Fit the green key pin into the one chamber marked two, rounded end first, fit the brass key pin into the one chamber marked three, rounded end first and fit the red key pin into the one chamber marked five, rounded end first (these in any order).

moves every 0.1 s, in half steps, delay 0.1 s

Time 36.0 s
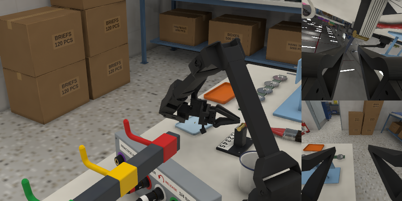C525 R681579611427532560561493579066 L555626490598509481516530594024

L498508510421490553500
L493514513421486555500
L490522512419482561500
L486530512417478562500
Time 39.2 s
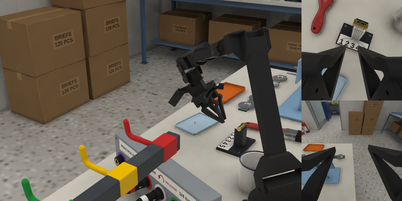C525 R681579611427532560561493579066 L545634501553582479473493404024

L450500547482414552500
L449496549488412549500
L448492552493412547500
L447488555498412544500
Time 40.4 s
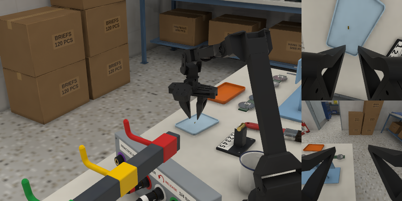C525 R681579611427532560561493579066 L526642519507600502591495460024

L508506532
hold
L501488520505500502500
hold
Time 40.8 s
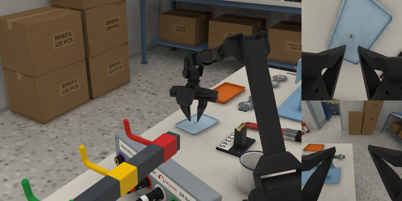C525 R681579611427532560561493579066 L527646522505600503593497462024

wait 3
L500482513
hold
hold
L496486522509500504491
L492490531511502508500
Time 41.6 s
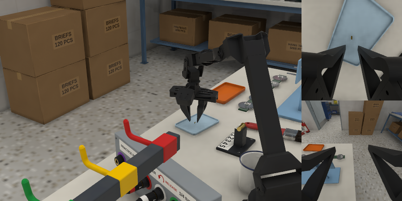C525 R681579611427532560561493579066 L526646523505600503593497462024

L494492537
L500492534
L508490528505500502500
L512488519504498498500
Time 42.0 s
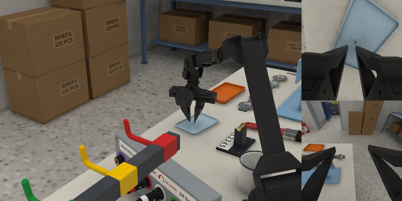C525 R681579611427532560561493579066 L525648526502600505592500462015

L509486513
L505486509
hold
L501484511504500500500
hold
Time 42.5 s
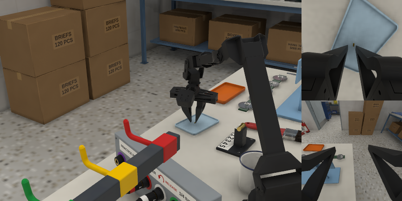C525 R681579611427532560561493579066 L527649526504600504593498463015

L500484509
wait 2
L502484508504500500494
L504486507504500498500
L505490506
L503492505502500499500
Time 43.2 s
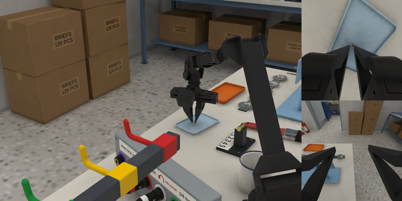C525 R681579611427532560561493579066 L527649526504600504593497463009

L503494505
hold
hold
hold
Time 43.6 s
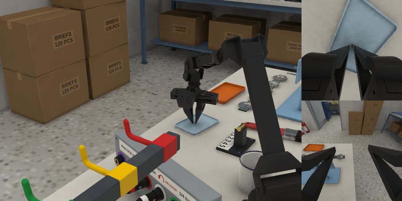C525 R681579611427532560561493579066 L527650526505600504593497463009

hold
L501488506502500499500
hold
L500488504
hold
L499490507503500501500
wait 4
L499490507503500501497
hold
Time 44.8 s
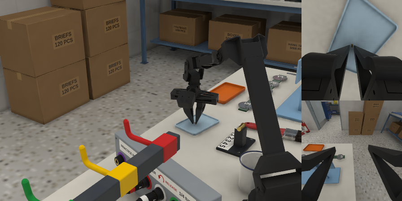C525 R681579611427532560561493579066 L527650526505600503593496463009

hold
L499490507503500501497
hold
hold
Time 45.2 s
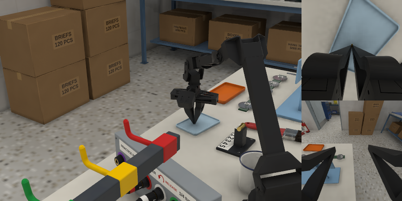C525 R681579611427532560561493579066 L527650526505600503593496463002

L499490507503500501506
hold
hold
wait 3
L500468509505500502490
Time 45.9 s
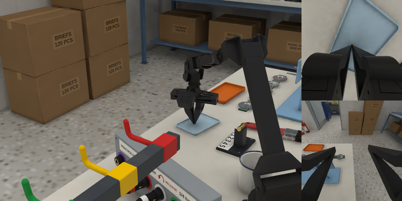C525 R681579611427532560561493579066 L527650526505600503593496463002

L498444510507500501500
L498416510507502501500
L498388510510508502500
L502380504512528496500
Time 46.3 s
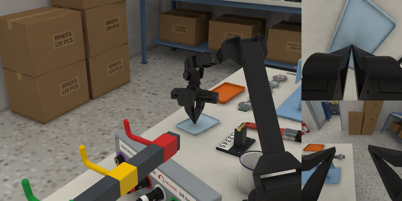C525 R681579611427532560561493579066 L528647525506600501593495463001

L509394491509550491500
L514412479508566485500
L514426475509574482500
L516436471511580478500
